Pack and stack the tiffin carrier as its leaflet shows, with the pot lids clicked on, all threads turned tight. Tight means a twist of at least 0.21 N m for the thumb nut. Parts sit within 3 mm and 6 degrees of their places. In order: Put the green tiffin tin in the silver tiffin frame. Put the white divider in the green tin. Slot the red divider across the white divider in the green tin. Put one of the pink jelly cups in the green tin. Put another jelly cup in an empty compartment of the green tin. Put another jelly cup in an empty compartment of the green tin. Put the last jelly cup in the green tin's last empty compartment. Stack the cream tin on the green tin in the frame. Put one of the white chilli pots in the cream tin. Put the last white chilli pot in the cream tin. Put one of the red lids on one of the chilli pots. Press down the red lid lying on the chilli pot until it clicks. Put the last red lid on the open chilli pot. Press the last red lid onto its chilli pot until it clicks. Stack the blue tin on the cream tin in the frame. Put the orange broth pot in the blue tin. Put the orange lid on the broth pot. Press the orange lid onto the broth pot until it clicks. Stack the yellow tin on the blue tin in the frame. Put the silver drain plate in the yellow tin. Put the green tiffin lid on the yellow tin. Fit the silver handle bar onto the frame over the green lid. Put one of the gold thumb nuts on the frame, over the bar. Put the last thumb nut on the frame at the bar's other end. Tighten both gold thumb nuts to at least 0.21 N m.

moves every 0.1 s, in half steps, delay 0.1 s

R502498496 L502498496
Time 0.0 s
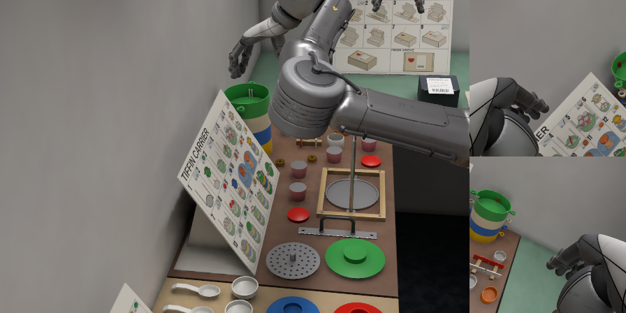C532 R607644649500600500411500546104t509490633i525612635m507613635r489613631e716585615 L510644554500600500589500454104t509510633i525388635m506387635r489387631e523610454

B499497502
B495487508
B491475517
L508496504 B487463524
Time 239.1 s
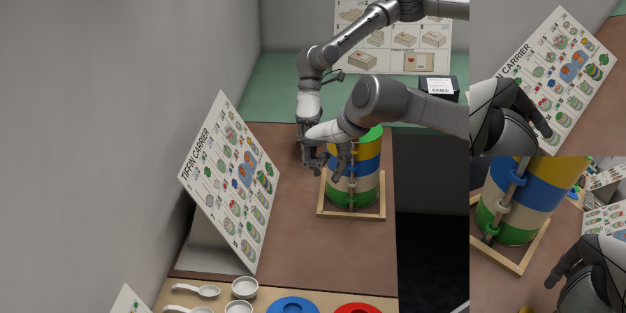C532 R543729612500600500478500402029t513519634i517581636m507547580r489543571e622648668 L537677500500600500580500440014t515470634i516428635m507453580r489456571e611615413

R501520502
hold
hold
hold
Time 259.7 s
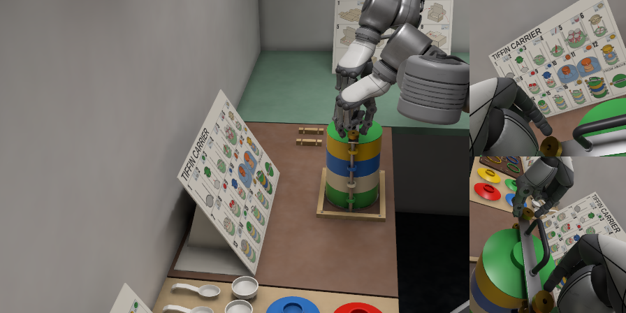C532 R568682588500600501437501422018t515526634i516575635m507546579r489544571e637601672 L560681548500600501596500527019t515474634i517425636m507453579r489457571e576615467

R500496497497476500500e494492489 L502498499497478500500
Lm500500501
R503496497500500500500
hold
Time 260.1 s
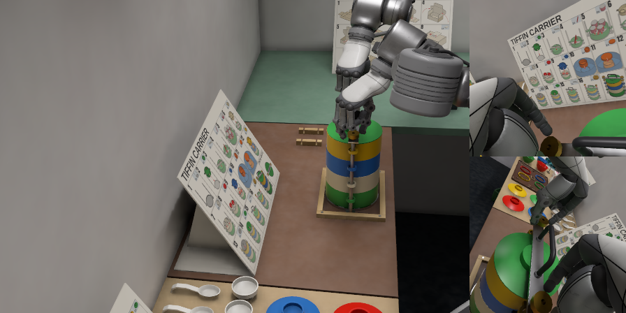C532 R568681588500600500446500416018t515526634i516575635m507547580r489544571e637600671 L560681548500600500593500536019t515474634i517425636m507453580r489457571e575615470

hold
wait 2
L503498497
hold
hold
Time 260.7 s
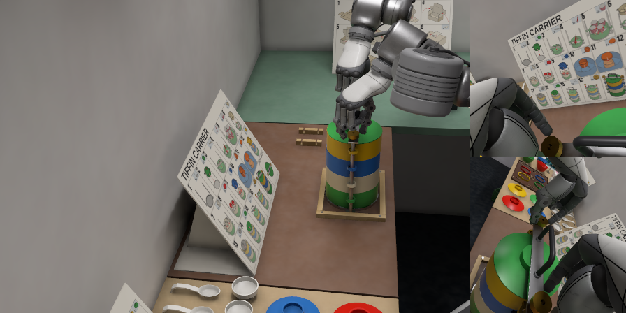C532 R568681588500600500446500416018t515526634i516575635m507547580r489544571e637600671 L560681548500600500593500536019t515474634i517425636m507453580r489457571e575615470

hold
R503498497t501504500i500497500 L500498497t500497500i499504499
R503496495t501505500i500495500 L501496494t501496501i500506500e503492500
R503498495t501505500 L502498496t501496500e502496499
R503500497t500499500i500495500 L502500499t500499500i500505500
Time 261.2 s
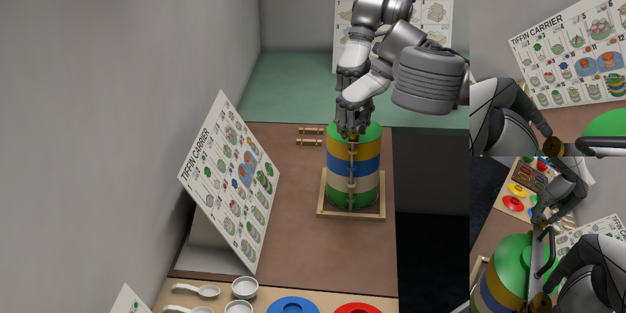C532 R568681588500600500446500416014t515529635i517572635m507547580r489544571e637599670 L560681548500600500593500536014t515471635i517429636m507453580r489457571e576613470

Rt500500499i500495500 L502502499t500499500i500502500
Rt500502500i500499500 Lt501490498i501510497m500500499r500500499
Rt501512497i501491497m500500499r500500499 Lt502479494i503519494m500500496r500500497
R502500499500504500500t502522494i502483494m500500497r500500497 L503498497500504500500t503472491i504525491
R503502500500528500500t503528491i504476491e500506503 L502498499500524500500t503474491i504524491m500500497r500500497
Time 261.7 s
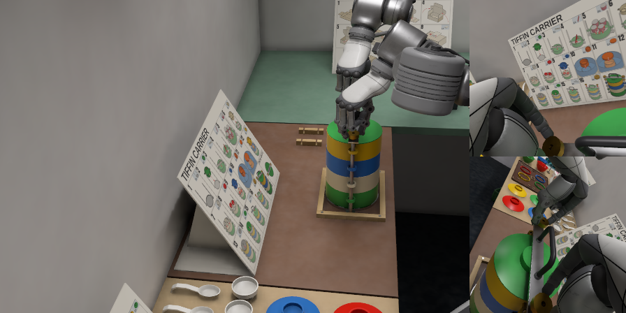C532 R568681588500600500445500416012t515530634i517569635m507547579r489544570e637600670 L560681548500600500593500536012t515470634i517431635m507453578r489457569e576614470

R504500499500552500500t503526491m500500496r500500497 L502498499500546500500t503474491i504525490m500500497r500500497
R506500498500566500500t502524492i504478492m500500497r500500497 L503498497501556502500t503474491i504524491m500500497r500500497
R505502496500582500500t502525491i503477491m500500497r500500497 L503500497503570500500t502474492m500500497r500500497
R502500496501600502500t502525492m500500497r500500497 L503500497502588499500t502475492m500500497r500499497e528514415
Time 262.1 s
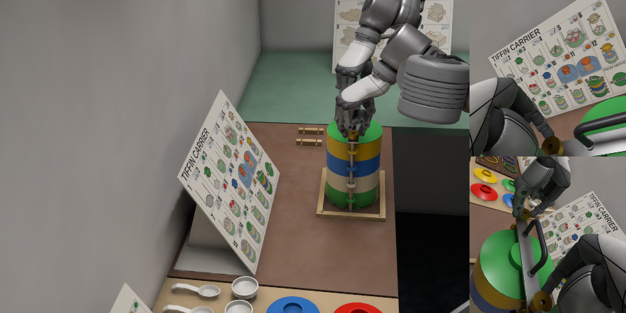C532 R568682588501600501417501444010t515531634i518569635m507547575r489544566e636604672 L560682548500600500600500503010t515469634i519432635m507453574r489457566e578616458

R502500496500610503500t502525492m500500497r500501497 L502500496500596500500t502475491m500500497r500499497
R501500494500612503500t502525491m500500497r500501497 L501500494503598500500t502475491i501524490m500500497r500499497
R501500494501612502500t502525491m500500497r500501497e426482413 L500500497502600499500t503475491m500500497r500499498
R501500494503612500500t502525491m500500497r500501498 L499500496502600499500t503476491m500499497r500499498
